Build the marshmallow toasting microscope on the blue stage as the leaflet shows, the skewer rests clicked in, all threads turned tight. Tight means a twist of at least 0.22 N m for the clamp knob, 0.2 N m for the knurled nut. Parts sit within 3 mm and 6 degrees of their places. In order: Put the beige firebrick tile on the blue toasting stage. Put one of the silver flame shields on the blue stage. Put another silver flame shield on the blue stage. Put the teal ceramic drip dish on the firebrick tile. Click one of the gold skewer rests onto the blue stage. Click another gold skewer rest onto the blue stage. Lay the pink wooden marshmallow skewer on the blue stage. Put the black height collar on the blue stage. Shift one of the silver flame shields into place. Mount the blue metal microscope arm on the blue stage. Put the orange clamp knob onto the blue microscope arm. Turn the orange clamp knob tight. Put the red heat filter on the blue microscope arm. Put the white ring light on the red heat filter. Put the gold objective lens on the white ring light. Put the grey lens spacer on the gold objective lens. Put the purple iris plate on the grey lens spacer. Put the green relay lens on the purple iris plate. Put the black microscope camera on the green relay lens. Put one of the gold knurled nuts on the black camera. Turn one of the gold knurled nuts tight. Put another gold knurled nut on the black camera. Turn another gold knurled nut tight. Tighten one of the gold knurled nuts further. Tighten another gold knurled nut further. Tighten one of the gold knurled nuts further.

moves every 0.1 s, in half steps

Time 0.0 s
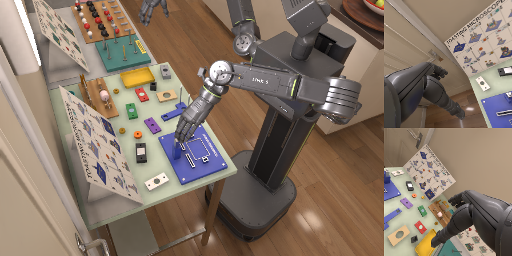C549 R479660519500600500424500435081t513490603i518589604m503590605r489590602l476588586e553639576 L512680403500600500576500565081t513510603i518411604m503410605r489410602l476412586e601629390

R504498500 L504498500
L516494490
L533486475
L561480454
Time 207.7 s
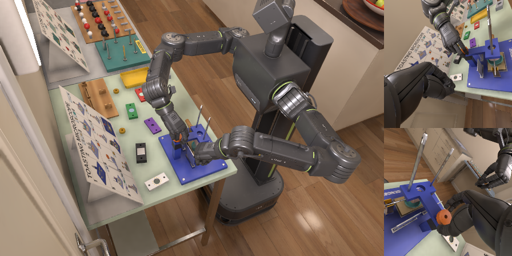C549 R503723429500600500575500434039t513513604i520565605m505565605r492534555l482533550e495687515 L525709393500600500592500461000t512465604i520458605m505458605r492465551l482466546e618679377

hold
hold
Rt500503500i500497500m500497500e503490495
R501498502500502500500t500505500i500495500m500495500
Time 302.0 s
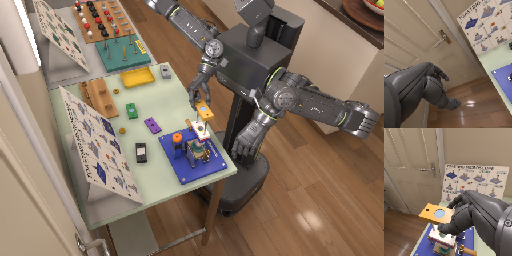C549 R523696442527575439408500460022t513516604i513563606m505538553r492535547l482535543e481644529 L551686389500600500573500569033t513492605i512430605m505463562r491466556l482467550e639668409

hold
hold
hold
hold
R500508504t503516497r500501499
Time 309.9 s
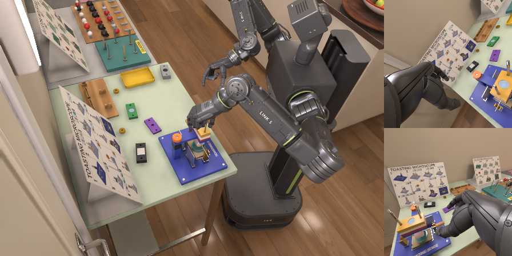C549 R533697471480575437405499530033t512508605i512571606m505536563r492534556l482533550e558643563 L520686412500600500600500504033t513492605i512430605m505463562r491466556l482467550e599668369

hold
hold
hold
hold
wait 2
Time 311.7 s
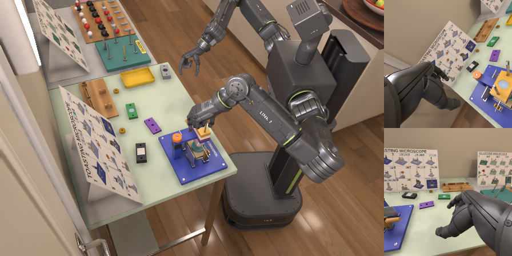C549 R511717512497580440400500506034t512507605i512572606m505536563r492534556l482533550e570673605 L520686413500600500600500504033t513492605i512430605m505463562r491466556l482467550e599668369

R438558616508480500500e541572545
R438558616508480500500
R438558616508480502500
R438558616508480502500
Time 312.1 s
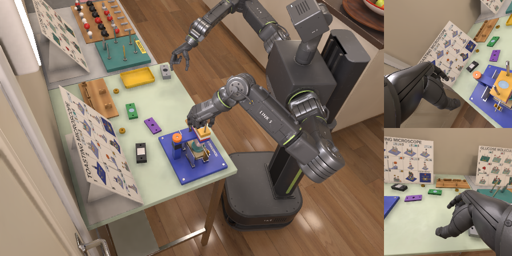C549 R501726531504582443400501494034t512507605i512572606m505536563r492534556l482533550e576684611 L520686413500600500600500504033t513492605i512430605m505463562r491466556l482467550e599668369

R438558616508480502500
R438556616508480502500
R440556616506480502500
R442556612506482502500
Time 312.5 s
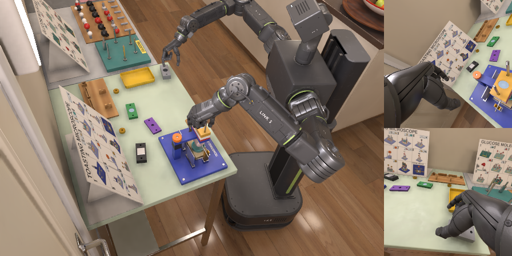C549 R491736549510584447401501484034t512507605i512572606m505536563r492534556l482533550e576689612 L520686413500600500600500504033t513492605i512430605m505463562r491466556l482468550e599668369

R451556592506484504500
R464552569506488504500
R479538541
hold
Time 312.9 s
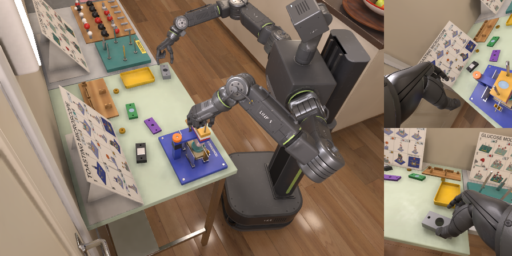C549 R484744562513585450403500476034t512507605i512572606m505536563r492534556l482533550e572693610 L520686413500600500600500504033t513492605i512430605m505463562r491466556l482467550e599668369

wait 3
R502498500500500500500
hold
hold
R502516498
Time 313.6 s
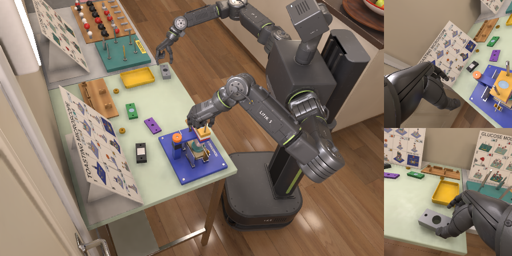C549 R484745563512586450403500476034t512507605i512572606m505536563r492534556l482533550e572693610 L520686413500600500600500504033t513492605i512430605m505463562r491466556l482467550e599668369

R502534496e490506494
R504546496e488508494
R504548496
R504534498
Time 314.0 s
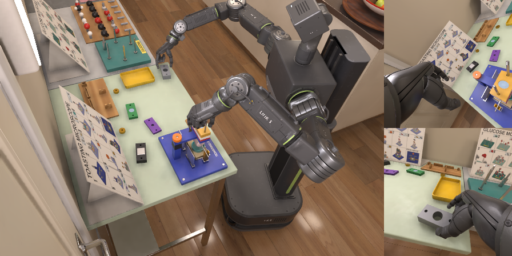C549 R484751563513586450403500476034t512507605i512572606m505536563r492534556l482533550e570695609 L520686413500600500600500504033t513492605i512430605m505463562r491466556l482467550e599668369

hold
R502506500
hold
hold
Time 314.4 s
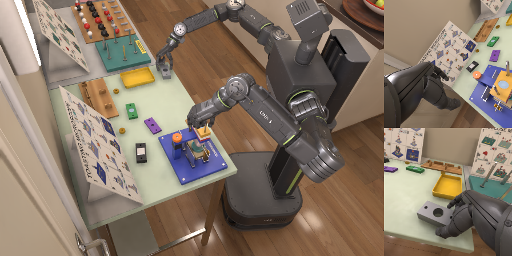C549 R484754563512586450403500476034t512507605i512572606m505536563r492534556l482533550e570695609 L520686413500600500600500504033t513492605i512430605m505463562r491466556l482467550e599668369

hold
hold
hold
R502498496
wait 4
Rt500504500i500497500
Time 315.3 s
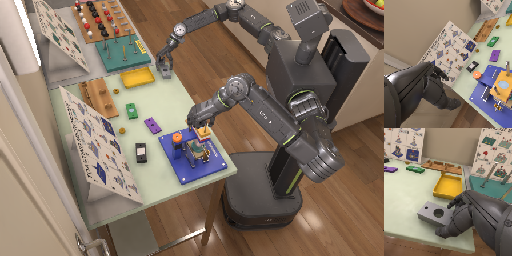C549 R484754562512586450403500476034t512507605i512572606m505536563r492534556l482533550e570695609 L520686413500600500600500504033t513492605i512430605m505463562r491466556l482467550e599668369

hold
Ri500497500
Rt500504500i500496500
Rt500504500i500496500
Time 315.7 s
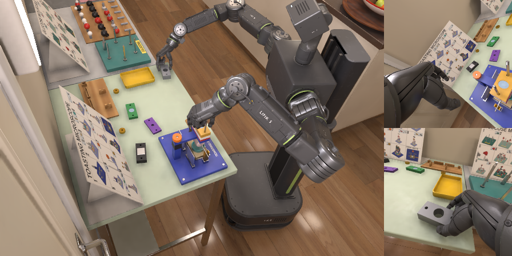C549 R484754562512586450403500476027t512512605i513567606m505536563r492534556l482533550e570695609 L520686413500600500600500504033t513492605i512430605m505463562r491466556l482467550e599668369

Ri500495500
Rt500504500i500494500
Rt500504500i500494500
Rt500503499i500496499
Rt501508498i501491498m500500498r500500499l500500499
Rt501514497i502485497m500500497r500500497l501500498
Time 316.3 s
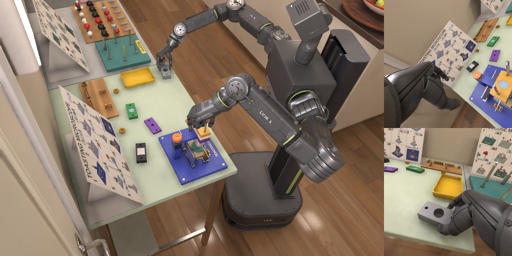C549 R484754562512586450403500476023t513514604i513563605m505536561r492534555l482533550e570695609 L520686413500600500600500504033t513492605i512430605m505463562r491466556l482467550e599668369

Rt501516497i502485497
R504482498t501516497i502484496m500500497r500500497l501500498
R504454496l500500498
R505430476500498500500m500500497r500500498l500500498
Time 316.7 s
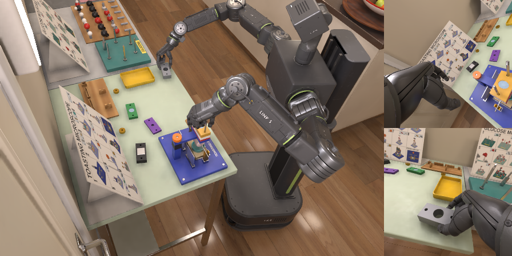C549 R484751562512586450403500476022t512514604i513562605m505536558r492533552l482533547e570695609 L520686413500600500600500504033t513492605i512430605m505463562r491466556l482467550e599668369

R508418442498498500500r500500498l500500498
R509418408498496498500
R512420386496496498500i501485497m500500498r500500498l500501498e475454479
R512424374496494498500
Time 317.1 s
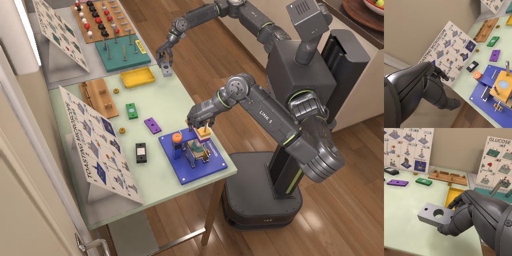C549 R485738548514585449403500474022t512515604i512562605m505536555r492533549l482534545e569690608 L520686413500600500600500504033t513492605i512430605m505463562r491466556l482467550e599668369

R514424370496494500500
R516426370496494500500m500501498r500501499l500501499
R516426370494494500500
R518426371e460442451
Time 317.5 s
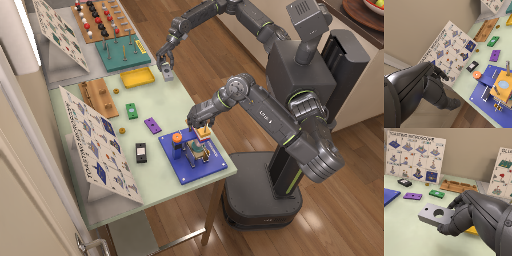C549 R487726528516584448404500471022t512515604i512562605m505537553r492534548l482535544e563682603 L520686413500600500600500504033t513492605i512430605m505463562r491466556l482468550e599668369

R522426371494494498500e460440445
R526426373r499501499l500500499
R530426375496494498500
R536426375496494500500
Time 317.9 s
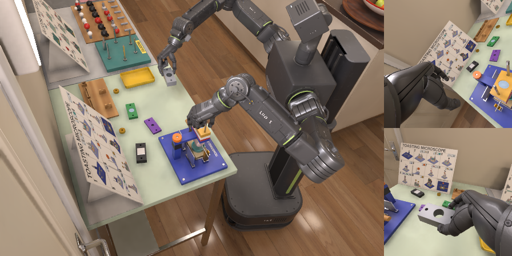C549 R491715507518583447405501468022t512515604i512562605m505537553r491535547l482535543e557672594 L520686413500600500600500504033t513492605i512430605m505463562r491466556l482467550e599668369

R540426377496494500500e474438433
R544424377494494500500e478436429
R548424380e484436427
R554426382494494498500e488438426
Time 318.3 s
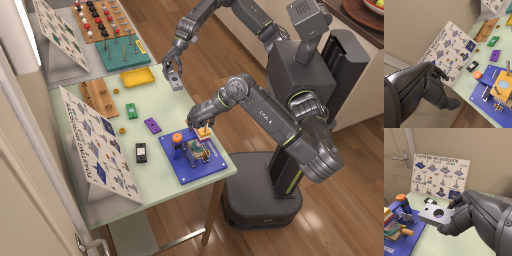C549 R497703488520581446406500466022t512515604i512562605m505537553r491535547l482535543e554662583 L520686412500600500600500504033t513492605i512430605m505463562r491466556l482467550e599668369

R558428384e494440424
R562428386496494498500e498442424
R566426388496494500500e503446422
R568426390496494500500e507448422
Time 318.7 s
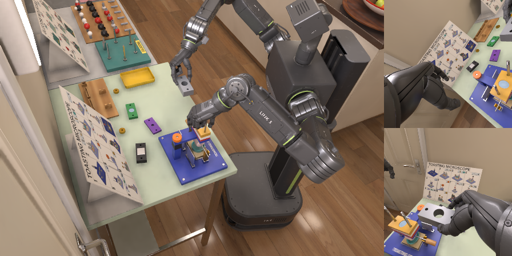C549 R507692469523580445407500463022t512515604i512562605m505537553r491535547l482535543e553652571 L520686412500600500600500504033t513492605i512430605m505463562r491466556l482467550e599668369

R568426390494494500500e509452420
R568428390494494498500e511456416
R570428390e513460414
R563452402496496498500e511468422
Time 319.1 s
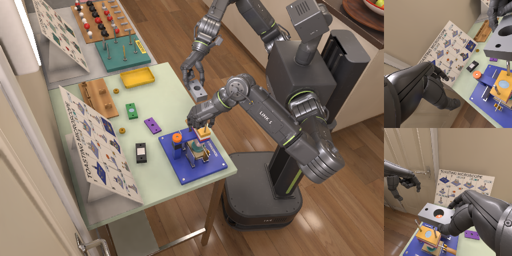C549 R517680451525579444408500460022t512515604i512562605m505537553r491535547l482535543e555644558 L520686412500600500600500504033t513492605i512430605m505463562r491466556l482467550e599668369

R551494424e508480436
R534538451496498500500e504490454
R517566477e499496468
R508564492e499500480
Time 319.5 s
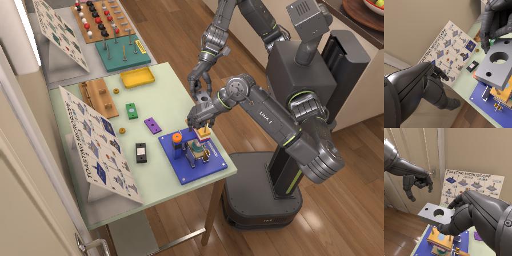C549 R522686443526578443409500459022t512515604i512562605m505537553r491535547l482535543e556641549 L520686412500600500600500504033t513492605i512430605m505463562r491466556l482468550e599668369

R504544500e498500488
Re498502494
hold
R504500504
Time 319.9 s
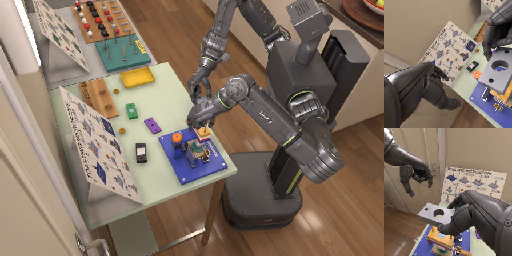C549 R522690442526578443409500459022t512515604i512562605m505537553r491535547l482535543e557641548 L520686412500600500600500504033t513492605i512430605m505463562r491466556l482467550e599668369

hold
hold
R502508504502500502500
R500518506504502502500
R500524506e494504494
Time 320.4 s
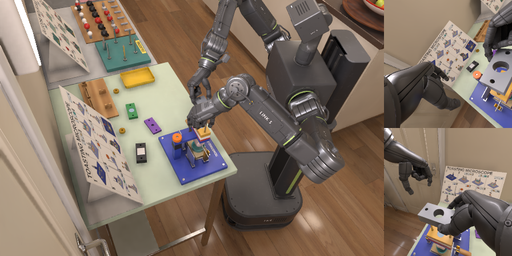C549 R522692443525579444409500459022t512515604i512562605m505537553r491535547l482535543e557641547 L520686412500600500600500504033t513492605i512430605m505463562r491466556l482467550e599668369

R502522504e490508498
R502514502500500502500
hold
hold
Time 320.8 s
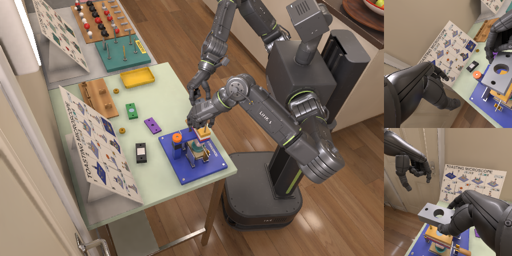C549 R522694443524579444409499460022t512515604i512562605m505537553r491535547l482535543e556641547 L520686412500600500600500504033t513492605i512430605m505463562r491466556l482467550e599668369

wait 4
R502498504
hold
hold
R504506504
R504514504e492508500
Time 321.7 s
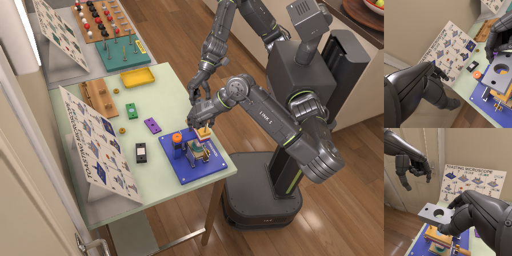C549 R522694443524579444409499459022t512515604i512562605m505537553r491535547l482535543e556641547 L520686412500600500600500504033t513492605i512430605m505463562r491466556l482468550e599668369

R504522504e490512498
R502526502e486514498
R502528502e488514496
R502534502e486514494
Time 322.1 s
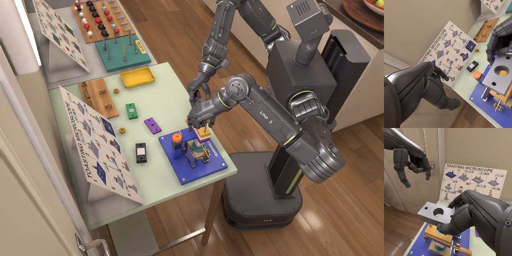C549 R522697443524579443409498459022t514515604i512562605m505537553r491535547l482535543e555643547 L520686413500600500600500504033t513492605i512430605m505463562r491466556l482467550e599668369

R502540502t498516497i502484496r500501499e486514492
R502546502t499515497m501500499e486516492
R502554502e484518489
R502562500e480522489
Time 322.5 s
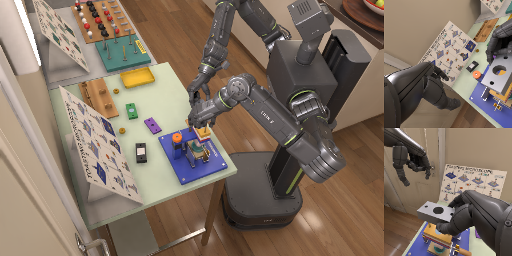C549 R522698443522579443409496459023t516515604i513562605m504538554r491536547l482535543e553644548 L521686412500600500600500504033t513492605i512430605m505463562r491466556l482467550e599668369

R496502500500500500500e500500500
R496500500e502498498
Re502498498
hold
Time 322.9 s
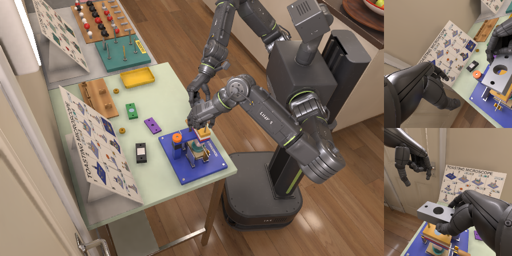C549 R522698443521580444409495458023t516514604i513561605m505538553r491536547l482535543e554644548 L520687412500600500600500504033t513492605i512430605m505463562r491466556l482468550e599668369

hold
hold
R500500502
R500498502
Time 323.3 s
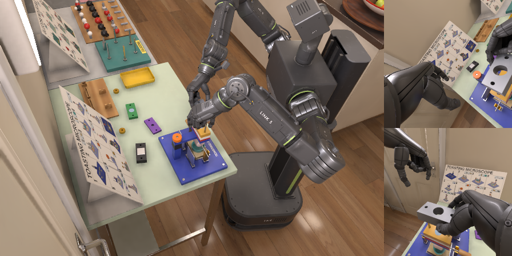C549 R522697443522579443409496459023t515514604i513561605m505538553r491536547l482535543e554644548 L520686412500600500600500504033t513492605i512430605m505463562r491466556l482468550e599668369

hold
R502498502498502502500
R502498504496500506500e504496500
R504496504494500510500t501517497i502486497e504496504
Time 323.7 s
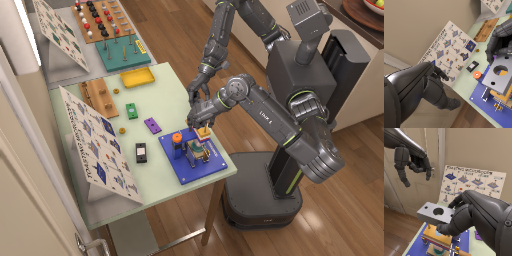C549 R522697443521579442409494459023t514514604i513561605m506538553r491536547l482535543e554643548 L520686412500600500600500504033t513492605i512430605m505463562r491466556l482467550e599668369

R504496504492500512500
R504494504490500512500
R504496504490498512500
R504496502492498510500
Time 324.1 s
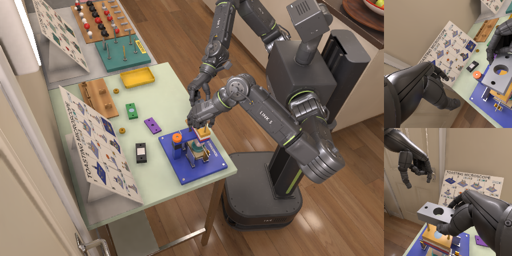C549 R522697443516577439410486459023t514514604i513561605m506538553r491536547l482535543e554643549 L520686412500600500600500504033t513492605i512430605m505463562r491466556l482467550e599668369

L502500502
hold
hold
Rt502517497
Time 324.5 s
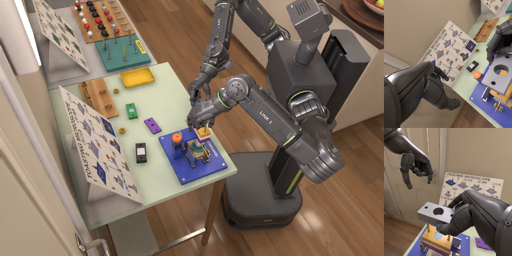C549 R522697443515577438410484459023t515514604i513561605m506538553r491536547l482535543e553645550 L520686412500600500600500504033t513492605i512430605m505463562r491466556l482467550e599668369

hold
hold
R502502502
R502506502
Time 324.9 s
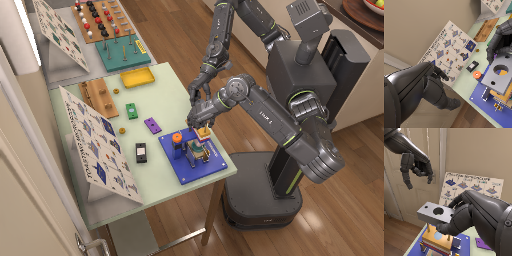C549 R522697443515577438410484459023t515514604i513561605m506538553r491536547l482535543e553645550 L520686412500600500600500504033t513492605i512430605m505463562r491466556l482467550e599668369

R502510502
R502512502500502500500
R502514502
R502514502
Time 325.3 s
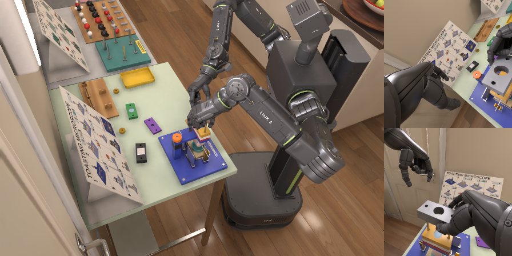C549 R522699443514577438410484460023t516514604i513561605m506538553r491536547l482535543e551647550 L520686412500600500600500504033t513492605i512430605m505463562r491466556l482467550e599668369

R504512502
R504514500502500498500
R502512500
R502506502
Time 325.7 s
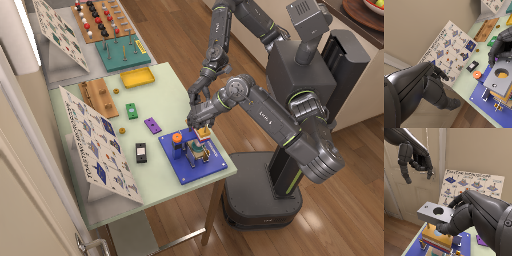C549 R522701443515577438410485459023t515514604i513562605m506538553r491536547l482535543e550648550 L520686412500600500600500504033t513492605i512430605m505463562r491466556l482467550e599668369

hold
Rt503517497i501485497
hold
hold
